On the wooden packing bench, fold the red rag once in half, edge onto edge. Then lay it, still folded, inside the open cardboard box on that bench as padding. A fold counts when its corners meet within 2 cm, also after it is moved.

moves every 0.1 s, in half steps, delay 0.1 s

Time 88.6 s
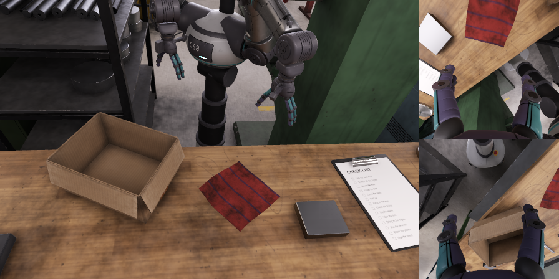C545 R475599423500600500577500436083t500450596i508549597m492549597e459540474 L547596375500600500423500564083t500550596i508451597m492451597e526537424

hold
R500494500 L500494500
R500482500e500482500 L500482500e500482500
R500466500e500464500 L500466502e500464500
R500454500e500456500 L500454502e500456500
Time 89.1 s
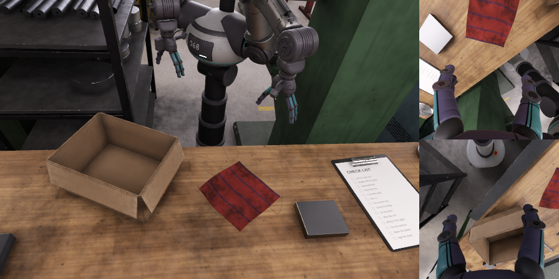C545 R475596423500600500577500436083t500450596i508549597m492549597e459538474 L547593375500600500423500564083t500550596i508451597m492451597e526535424

R500446502e501456504 L500446500e500456502
R500452502e500458502 L500452500e500458502
R500460500e500460500 L500460500e500460500
R500460500e500460500 L500460500e500460500
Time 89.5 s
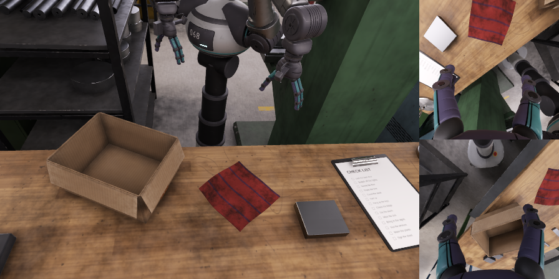C545 R475586424500600500577500436083t500450596i508549597m492549597e459528475 L547583375500600500423500564083t500550596i508451597m492451597e526526424

R500458500e500460500 L500458500e500460500
R500464500e500460498 L500464500e500460498
R500478500e499466496 L500476500e499464496
hold
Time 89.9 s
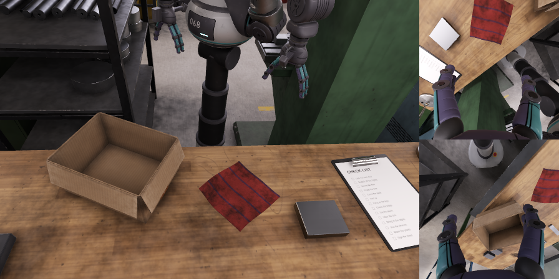C545 R475578423500600500577500436083t500450596i508549597m492549597e459520474 L547574375500600500423500564083t500550596i508451597m492451597e526517424

hold
R500498502
hold
hold
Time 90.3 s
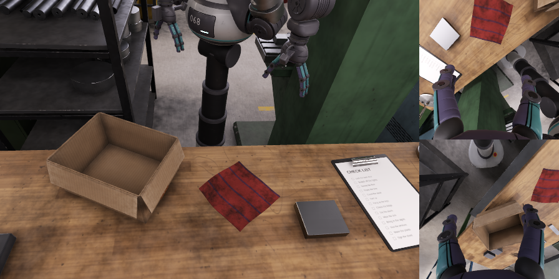C545 R475577423500600500577500436083t500450596i508549597m492549597e459518474 L547574375500600500423500564083t500550596i508451597m492451597e526515424

L500500500
L495508495498502500500
L486522484496504503500
L474540471495506507500
L460560459493508511500
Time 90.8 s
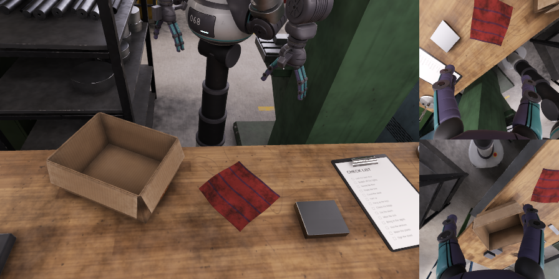C545 R475577424500600500577500436083t500450596i508549597m492549597e459518474 L546576373499600499424500565083t500550596i508451597m492451597e525515422

L445578453490508516500e511522452
L433592453489504520500e515528447
L421602457487498524500e516536441
L414606462486490526500e519546437
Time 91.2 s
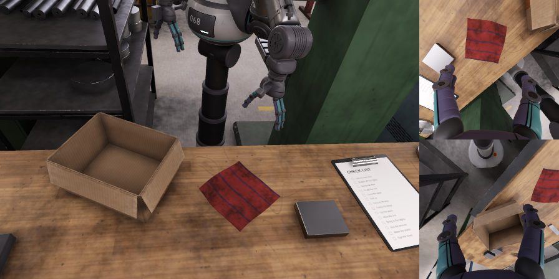C545 R475577423500600500577500436083t500450596i508549597m492549597e459518474 L534593364488599492427497569083t500550596i508451597m492451597e527521412

L413604468486480530500e524552438
L418600475488468530500e530560439
L429592484492456527500
L444580488497444523500
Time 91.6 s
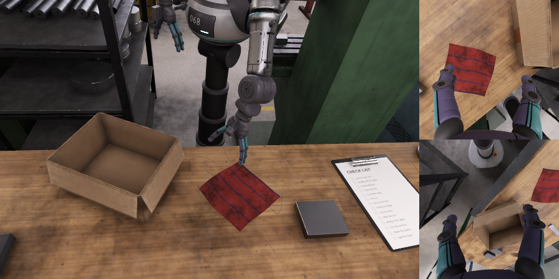C545 R475577423500600500577500436083t500450596i508549597m492549597e459518474 L515616356470593480420487558083t500550596i508451597m492451597e532532399

L464568491502436516500
L485558496509430509500e553566464
L507550503517428504500e553564472
L526540510524428497500e552560481
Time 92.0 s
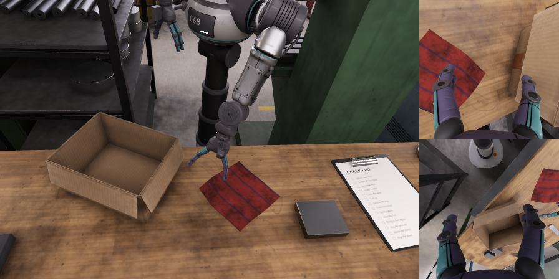C545 R474577423500600500577500436083t500450596i508549597m492549597e459518474 L507632354471590467404475516083t500550596i508451597m492451597e542547389

L534530515529432492500e551552489
L541522520531440492500e548548493
L542514522533450491500e548540499
L540506523531458492500e541530502
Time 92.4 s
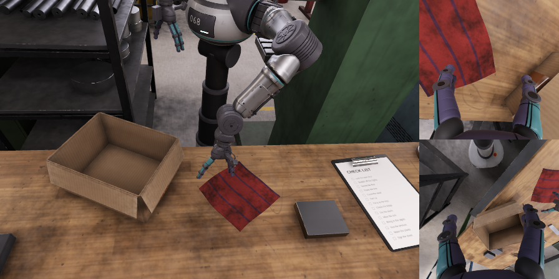C545 R475577423500600500577500436083t500450596i508549597m492549597e459518474 L514639357490597477409482462083t500550596i508451597m492451597e553559386

L535500521527466492500e533522503
L527498518521474495500e527516504
L520498513516482498500e519510503
L511498508510490499500e510504503
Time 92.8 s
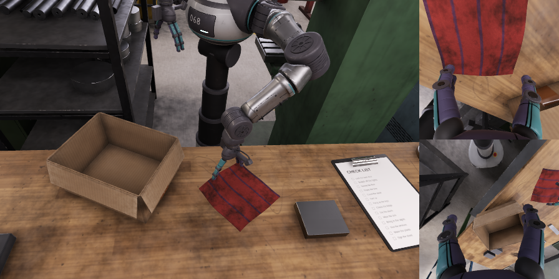C545 R475577423500600500577500436083t500450596i508549597m492549597e459517474 L522640362499600496422497437083t500550596i508451597m492451597e560564387

hold
hold
hold
L502514502
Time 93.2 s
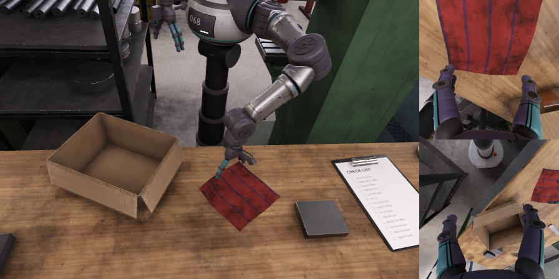C545 R475577423500600500577500436083t500450596i508549597m492549597e459518474 L523640363500600500425500433083t500550596i508451597m492451597e562565387

L508540503
L510556503500502500500
L510558503
L510550503500502500500
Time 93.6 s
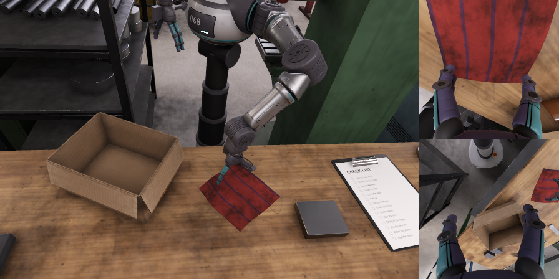C545 R475577423500600500577500436083t500450596i508549597m492549597e459518474 L525649364500600500425500434083t500550596i508451597m492451597e560568387

L508540503
L504526501
L502512502
L500506502
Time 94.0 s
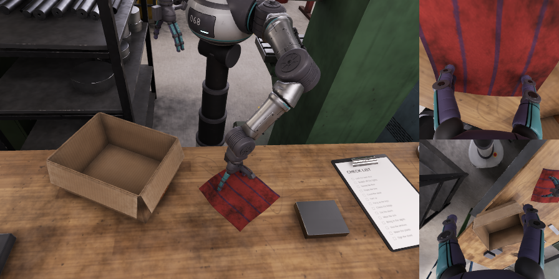C545 R475577423500600500577500436083t500450596i508549597m492549597e459518474 L526657364500600501424500435083t500550596i508451597m492451597e557573387

L500504500
L500504500
L500504500
L500504500
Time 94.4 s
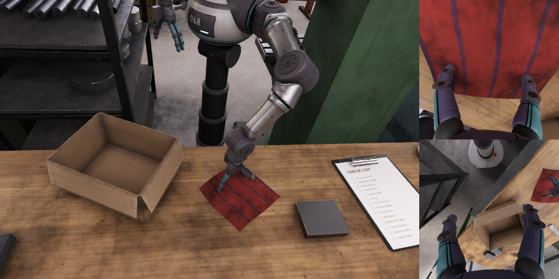C545 R475577423500600500577500436083t500450596i508549597m492549597e459518474 L526658364500600500424500435083t500550596i508451597m492451597e557574387

L500504500
hold
hold
L500500502
L500502502
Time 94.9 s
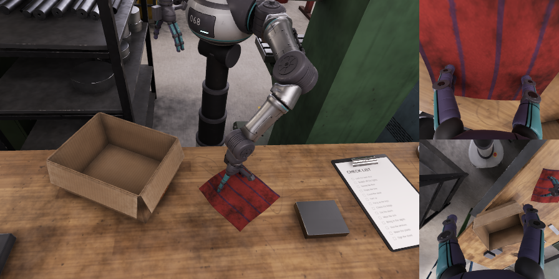C545 R475577423500600500577500436083t500450596i508549597m492549597e459518474 L526658364500600500424500435083t500550596i508451597m492451597e556575387

L500504500
L500504500
L500504500
L500506500
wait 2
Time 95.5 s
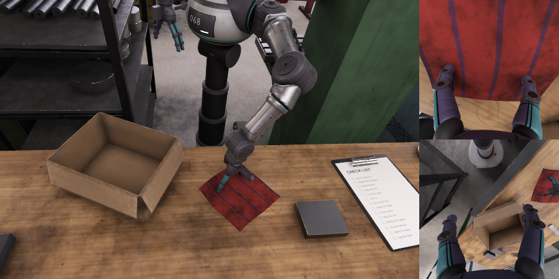C545 R475577424500600500577500436083t500450596i508549597m492549597e459518474 L526659364500600500424500435083t500550596i508450596m492450596e556575387

L499504520500514500500i500501501
L498504541500530500500m500501501
L497504549500536500500
L497504549500536500500i500502500
